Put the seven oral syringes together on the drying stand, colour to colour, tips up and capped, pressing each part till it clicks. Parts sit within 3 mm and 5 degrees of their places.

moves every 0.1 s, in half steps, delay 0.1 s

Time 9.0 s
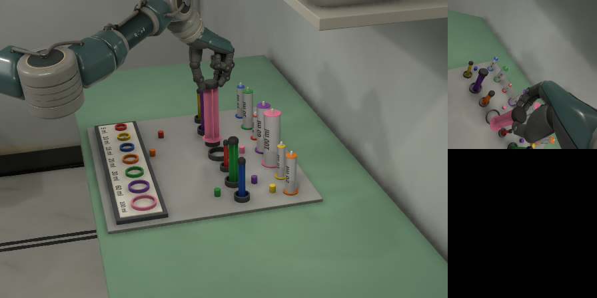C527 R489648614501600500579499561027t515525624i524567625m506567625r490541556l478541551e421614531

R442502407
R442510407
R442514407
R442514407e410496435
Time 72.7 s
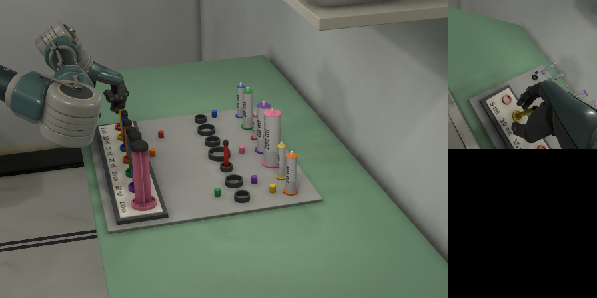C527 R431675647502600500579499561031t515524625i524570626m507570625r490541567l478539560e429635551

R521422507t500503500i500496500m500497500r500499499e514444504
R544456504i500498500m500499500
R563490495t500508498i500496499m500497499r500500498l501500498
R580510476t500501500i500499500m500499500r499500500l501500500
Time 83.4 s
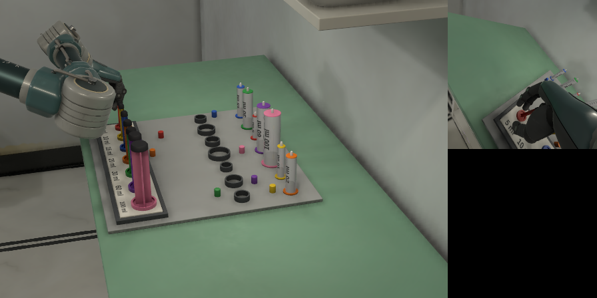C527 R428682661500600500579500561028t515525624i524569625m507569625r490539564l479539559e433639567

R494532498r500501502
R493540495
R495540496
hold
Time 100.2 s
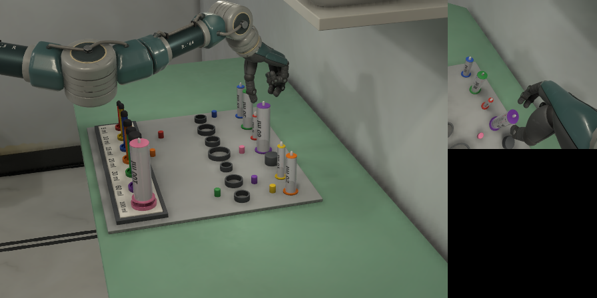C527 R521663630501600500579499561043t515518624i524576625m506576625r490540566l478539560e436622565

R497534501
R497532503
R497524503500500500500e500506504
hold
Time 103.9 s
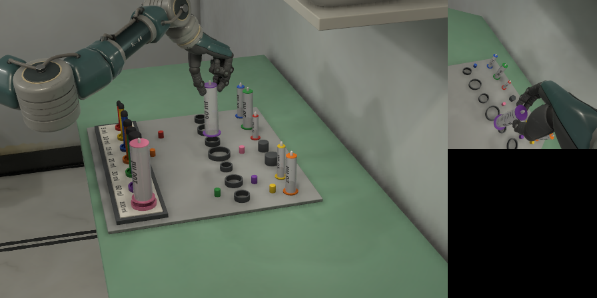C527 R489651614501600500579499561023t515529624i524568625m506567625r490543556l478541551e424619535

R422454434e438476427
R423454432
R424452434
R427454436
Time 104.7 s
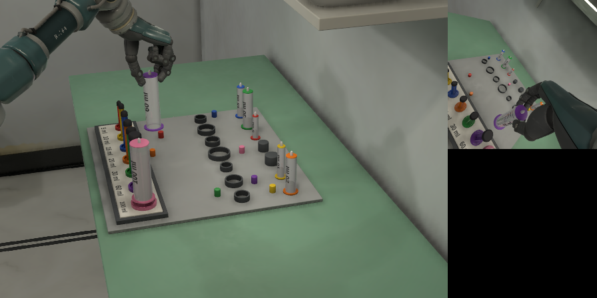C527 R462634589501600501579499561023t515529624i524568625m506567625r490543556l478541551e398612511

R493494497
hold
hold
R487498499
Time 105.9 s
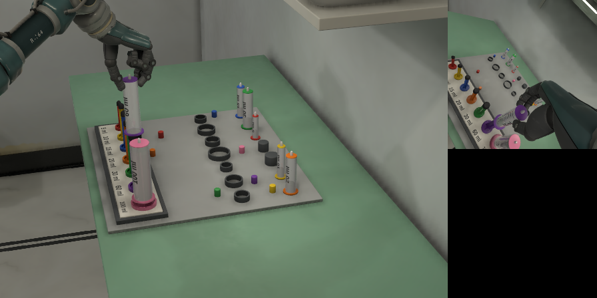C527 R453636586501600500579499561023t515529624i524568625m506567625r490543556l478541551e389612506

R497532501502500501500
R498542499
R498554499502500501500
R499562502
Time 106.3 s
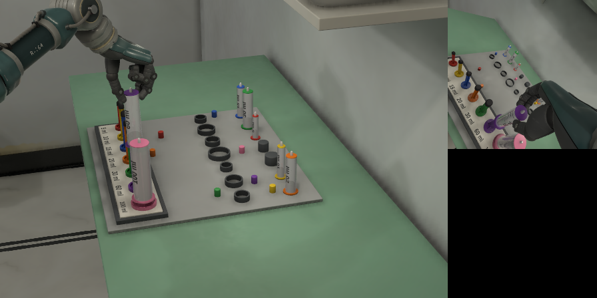C527 R453643585500600501579499561023t515529624i524568625m506567625r490543556l478541551e388614505

R498562504e485508494
R497552503
R497542503
R497536503
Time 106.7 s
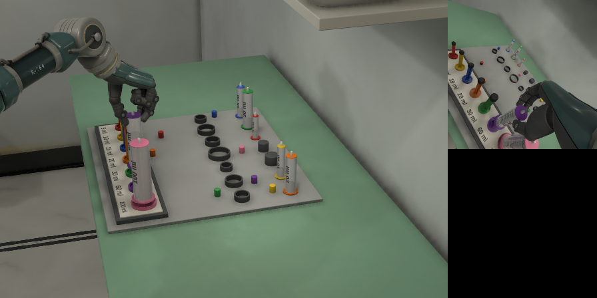C527 R453655585500600501579499561023t515529624i524568625m506567625r490543556l478541551e385616504

R499530502
R497518501
hold
hold
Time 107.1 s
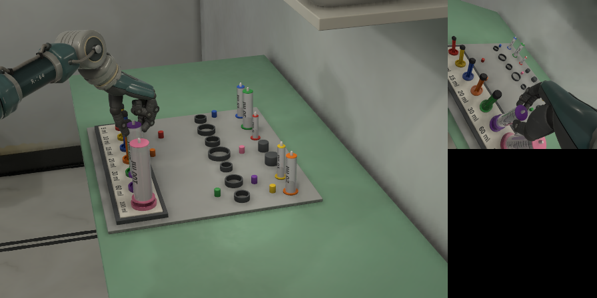C527 R453660585500600502579499561023t515529624i524567625m506566625r490543556l478541551e385617504

hold
R497504501t501507498i499496499m500497499
Rt501500500i500499500m500499500
Rt500499500i500501500m500501500
R497502503t500499500i500502500m500502500
R497486503501500498500t500499500i500503500m500503500
R497468503502500496500t500498500i500503500m500503500
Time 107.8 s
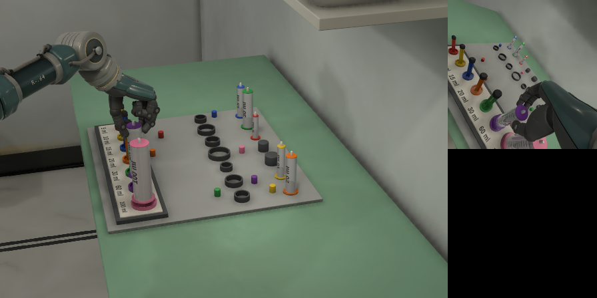C527 R453661585500600501579499561027t515527625i524569625m506568625r490543556l478541551e385618504

R497456501502500494500t500491500i500507500m500508500r500500503l500500502
R494458498502500494500t500492500i500505500m500506500r500499503l500499503
R484470482503500493500r500498507l501498506
R475484467502500494500r500499504
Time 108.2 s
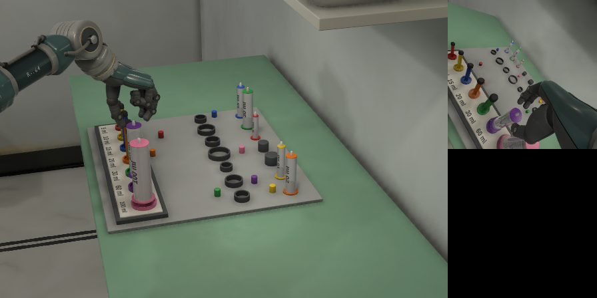C527 R453653585503600503579496561040t515520625i524575625m506575625r490542558l478541553e383616504

R477494468502500496500r500499503l500500503
R487500484r500500502l500500502
R494508498r500500502
R499514502r500500502l501499502
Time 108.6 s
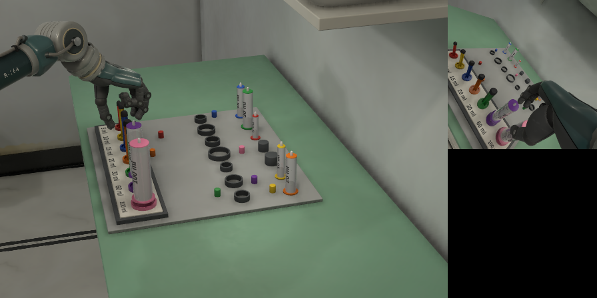C527 R449651579506600504579492561043t515518624i524576625m506576625r490541563l478540557e374614501

R497520501r500500502
R497522501
R495524502r500500501
R495532502
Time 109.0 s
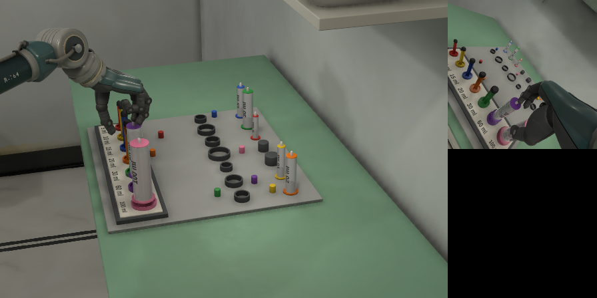C527 R449654579507600505579492561043t515518624i524576625m506576625r490541565l479539559e373614501

R496538500
R496542498
R498534499i500499501
R497520501
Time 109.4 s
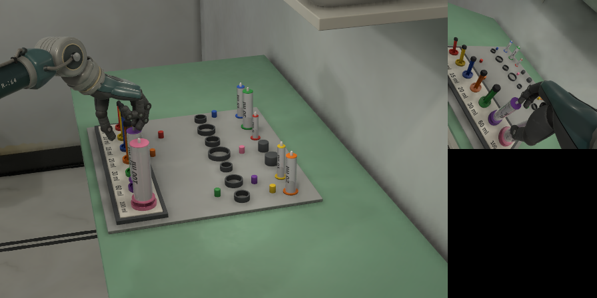C527 R449658579508600506579490561043t515518624i524577625m506576625r490540566l479539559e372615500

hold
Ri500499501
R497512501
R497494501i500499502
R500474504496500505500t500503500i500500501m500498500
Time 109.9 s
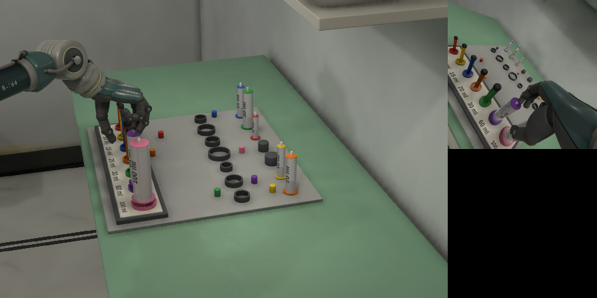C527 R449659579508600506579490561043t515518624i524576625m506576625r490540566l479539559e372615500

R516454522t500505500i500498500
R532448547497500503500t500511498i500494498m500495499r500500498l500501498
R550464572t499500500i500498499m500499500r500500501l500501500e603506538
R565484587497500501500t500497500r500500501l500500501
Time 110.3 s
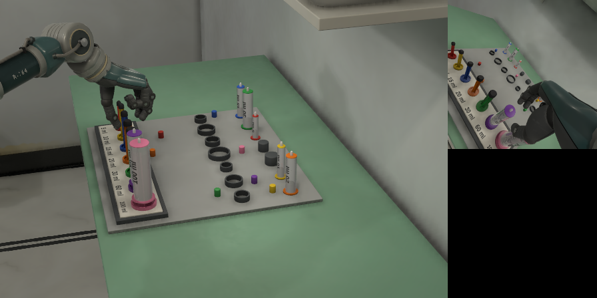C527 R452652583505600504579493561035t515523624i524574626m506573625r490540565l479539559e380616503

R571500594497500501500
R568510595
R567516592497500501500
R569518593
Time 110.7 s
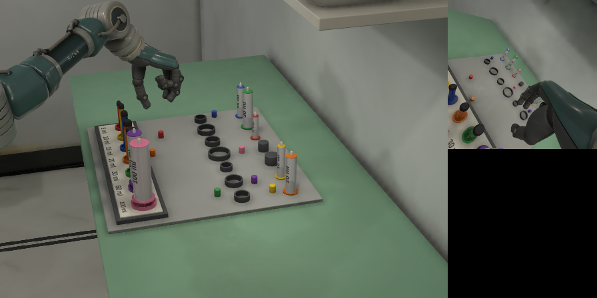C527 R467651601504600503579496561038t515521624i524573625m506573625r490540566l479539560e404618515

R569522593
R569524593500500500500
R569524593499500502500e565506591
R569524593
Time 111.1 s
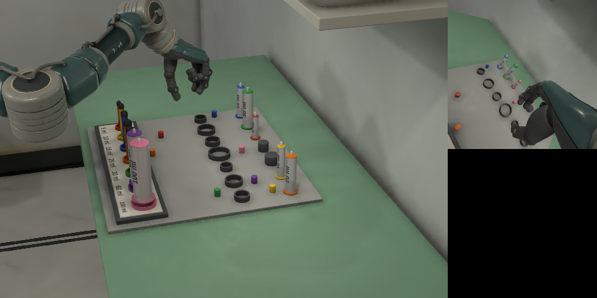C527 R481655620502600502579497561038t515520624i524573625m506573625r490540566l479539560e422622533

R570524591498500499500
R570526591
R570524591500502500500
R570524591
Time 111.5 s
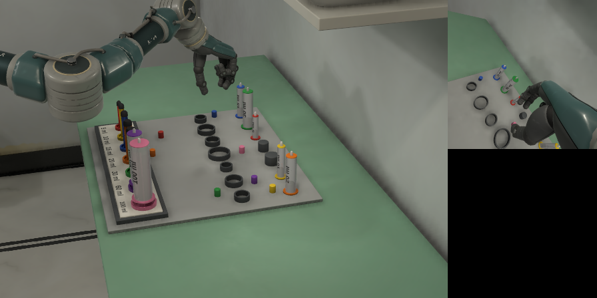C527 R496660638501600500579499561038t515520624i524573625m506573625r490540566l479539560e433622553

R567524588
R563522582499500497500
R548516564
R534510543501500498500
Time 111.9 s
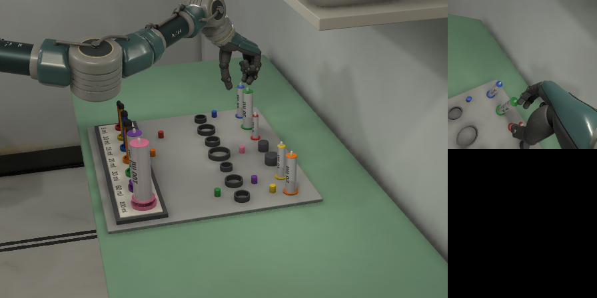C527 R510665656500600500579500561038t515520624i524573625m506573625r490540566l479539560e438623577

R515504520
hold
R498500499
hold
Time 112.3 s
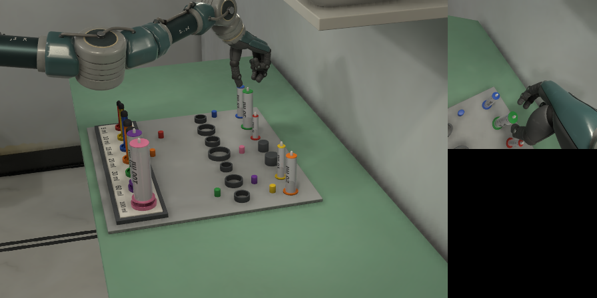C527 R514667662500600500579500561038t515520624i524573625m506573625r490540566l479539560e438623587

hold
R498508499e502498505
R498518499
R498528499
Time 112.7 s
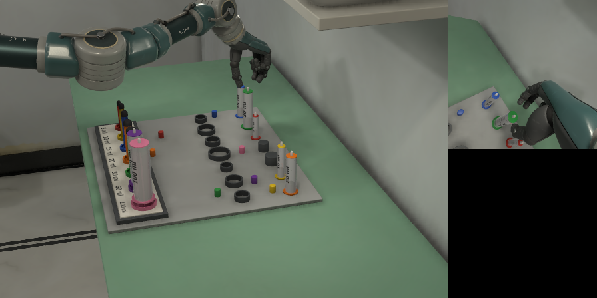C527 R514668662500600500579500561038t515520624i524573625m506573625r490540566l479539560e438623587

R497536501
R497532501
R497524503
R496512500
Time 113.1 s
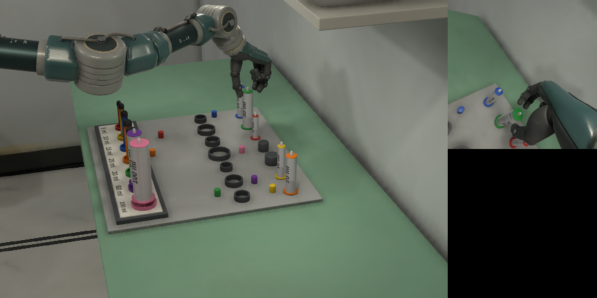C527 R515674661500600500579500561038t515520624i524573625m506573625r490540566l479539560e438626587

R497504501
hold
Rt500502500i500498500m500498500
R497498503t500505500i500496500m500496500
Rm500496500
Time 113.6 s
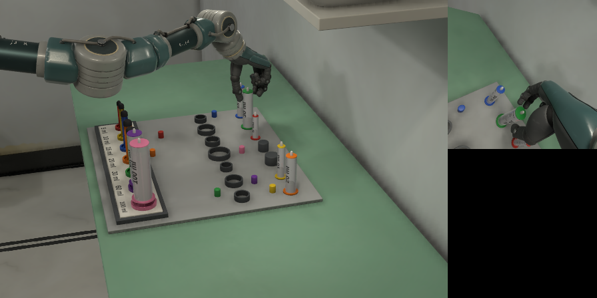C527 R515676661501600500579500561037t515521624i524573625m506573625r490540566l479539560e437627587

Rt500504500i500496500m500496500
Rt500503500i500496500m500496500
Rt500503500i500496500m500496500
Rt500504500i500496500m500496500
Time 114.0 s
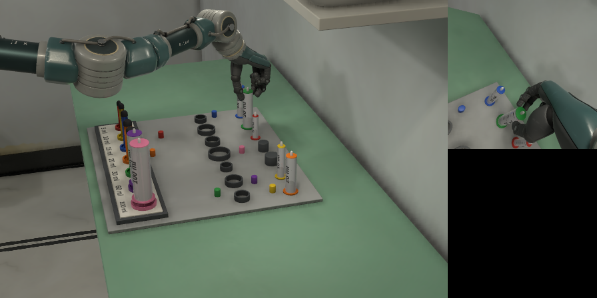C527 R515676661501600500579500561027t515526624i524568625m506567625r490540566l479539560e438627587

Ri500496500m500496500
Rt500501500i500498500m500496500
Rt500499500i500501500m500496500
Rt500501500i500499500m500501500
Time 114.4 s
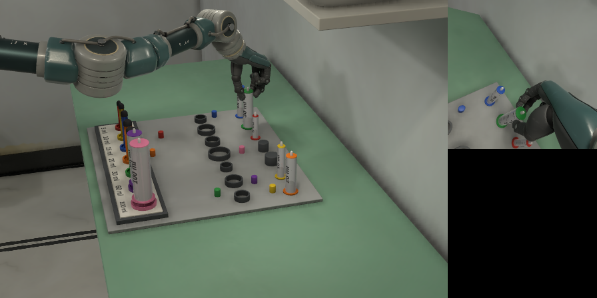C527 R515676661501600500579500561021t515528624i524565625m506563625r490540566l479539560e438627587

Rt500508498i499496499m500499499r500500499l500500499
Rt501513497i499494499m500496498r500500497l501500497
Rt501510498i499495499
Rt501510497i499494498m500495498r500500497l501501497
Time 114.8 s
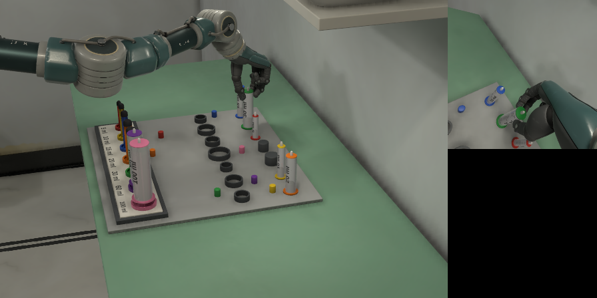C527 R515676661501600500579500561019t515529624i524564625m506562625r490540565l479539559e437627587

Rr500500497l501500497
Rr500500497
Rr500500497l500500498
hold
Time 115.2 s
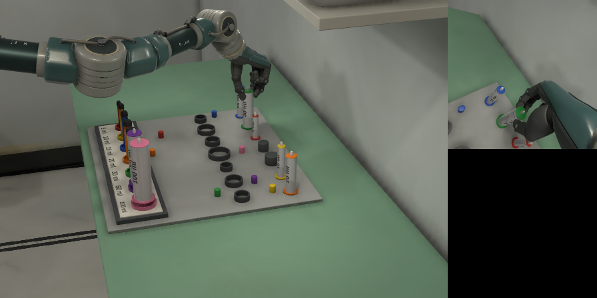C527 R515676661501600500579500561019t515529624i524564625m506562625r490540561l480539555e438627587

R497496501r500501497l500500498
R497478501
R496454500l500501498
R487430499r499501498
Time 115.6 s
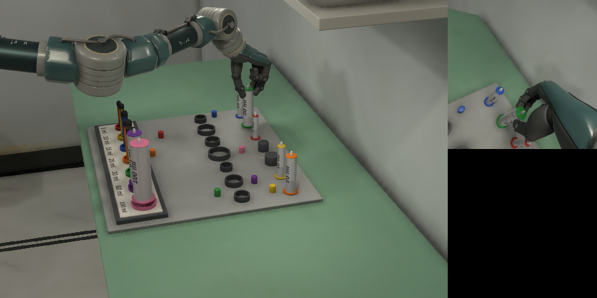C527 R515673661501600500579499561019t515529624i524564625m506562625r491541558l479539553e438626587

R476420494
R453428482e504468450
R432450466t501510498r500502499l500501499e501478426
R419466445t501511497e492488403
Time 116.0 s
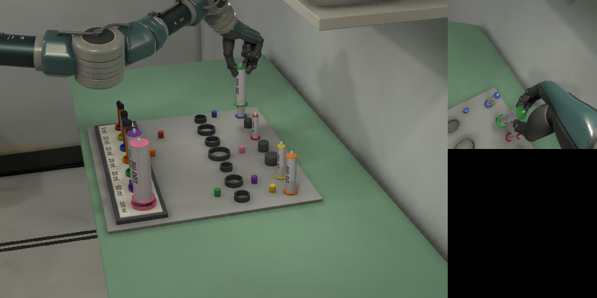C527 R508659659501600500579499561019t515529624i524564625m506562625r490542556l479541551e439620581

R419470430t501513497i499493498m499495498
R422472418t502514496i499492498m499494498
R424472415t502515496
R424472415
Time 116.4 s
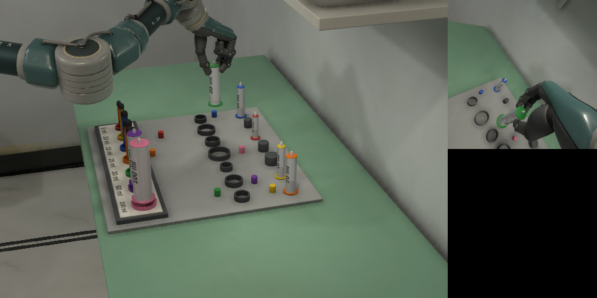C527 R493653645501600500580499561018t515530624i524564625m506561625r490543556l478541551e435618560

R425472415
R425474415
R425472415
R425472415e442484416
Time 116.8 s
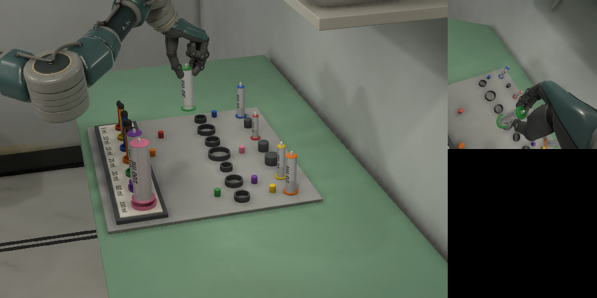C527 R478647627501600501579499561018t515530624i524564625m506561625r490543556l478541551e427617540

R427472416e435482418
R428476419
R432482425
R449496445
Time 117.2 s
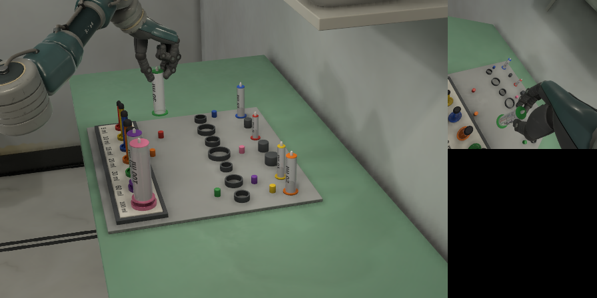C527 R463641610501600501579498561018t515530624i524564625m506561625r490543556l478541551e414614523

R469508467
R486512487t501511497i499492498m500495498
R495506496t501509498i499493498m501496499
hold
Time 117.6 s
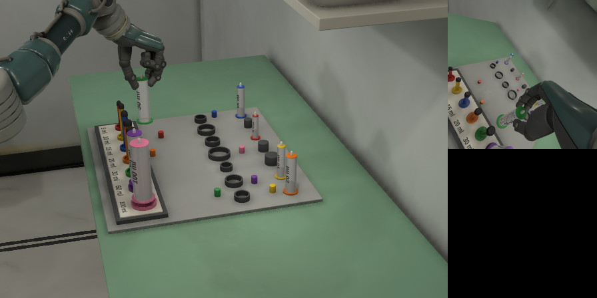C527 R457643604501600500579499561018t515530624i524564625m506561625r490543556l478541551e405615515

hold
Ri499494498
hold
R497500503
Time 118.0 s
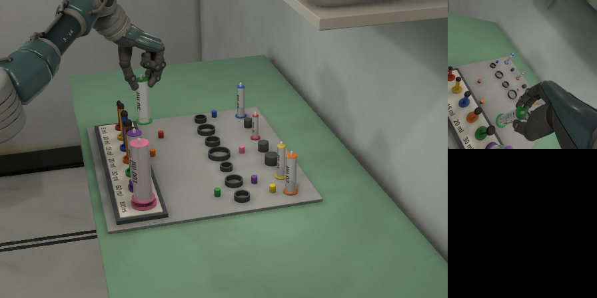C527 R457643603501600500579499561019t515529624i524564625m507561625r490543556l478541551e405615515

R489500500
R479500498
R470500494
R466502492
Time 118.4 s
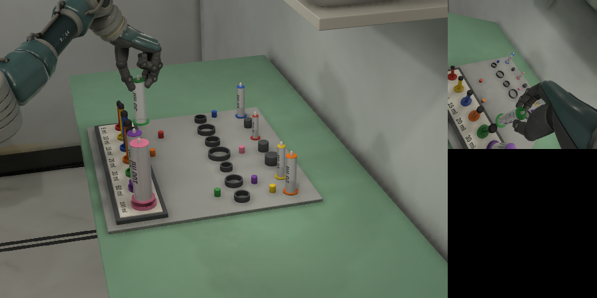C527 R455643603501600500579499561019t515529624i524564625m507561625r490543556l478541551e404615515

R472506494
R481508498
R491512501
R497518501
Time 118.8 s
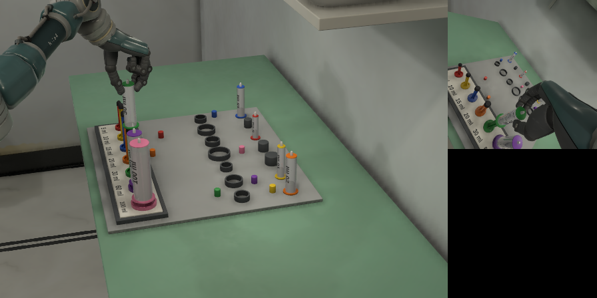C527 R450644601501600500579499561019t515529624i524564625m507561625r490543556l478541551e400615512

R497526503498500499500
R497536503
R497548503499500497500
R497558503
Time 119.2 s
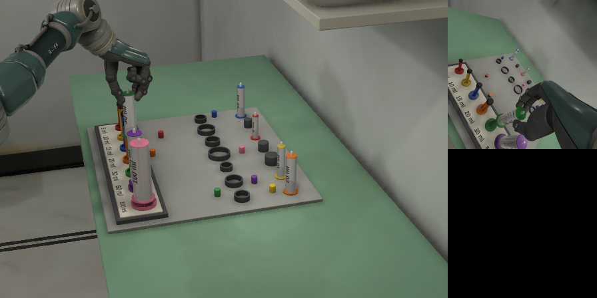C527 R450650601501600500579500561019t515529624i524564625m507561625r490543556l478541551e400617512

R497556503
R497548503e491510496
R499540502
R497534501
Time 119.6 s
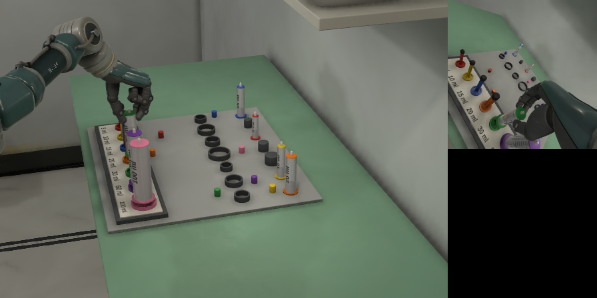C527 R450662601502600499579499561019t515529624i524564625m507561625r490543556l478541551e398621511

R497520501
R497514503t502512497m499496498
Rt503514496i499493498m499495498
Rt503515496
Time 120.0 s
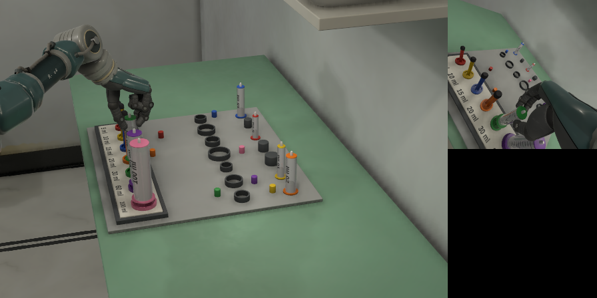C527 R450664601502600500579498561018t514529624i524563625m506560624r490543556l478541551e397622511

Rt503511497i499495499m500497499
Rt501504500i500498500m500499500
R497508501t500499500i500501500m500501500
Rt500498500i500501500m500502500
R497500503t500498500i500502500m500502500
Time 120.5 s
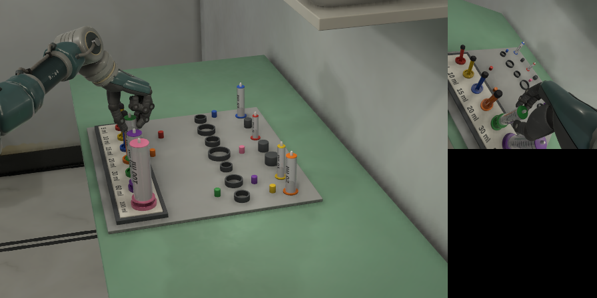C527 R450665601502600499579499561020t514528624i524565625m506561624r490543556l478541551e397622511

R497482503502500496500t500498500i500502500m500503500
R497462503504500495500t501495500i500506500m500507500r500499501l500499501
R497450501504500495500t501494500i500506500m500509501r500499502
R494452498504500495500i500505500m500508501r500498506l500499504
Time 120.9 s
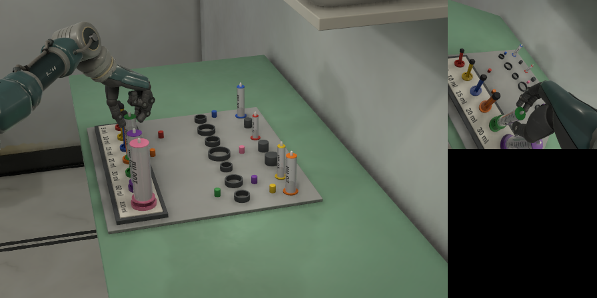C527 R450661601504600501579496561029t514524624i524569625m506567624r490543556l478541551e397621510

R484468482504500495500r500499504l501499504
R474484469506500496500r500499506l501499506
R475496472503500497500r500499505
R487500486l500500504
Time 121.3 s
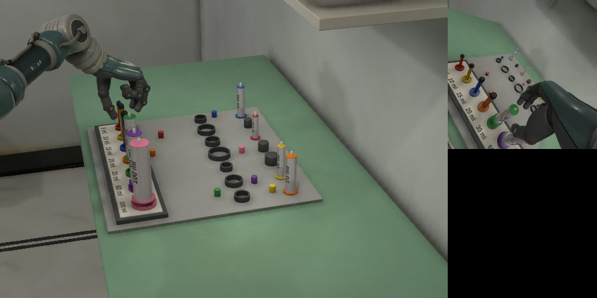C527 R447655597507600505579492560037t515521624i524572625m506573625r490541563l479539557e390618507

R496508498l500500502
R499514502r500500501
R497522501
R496526500
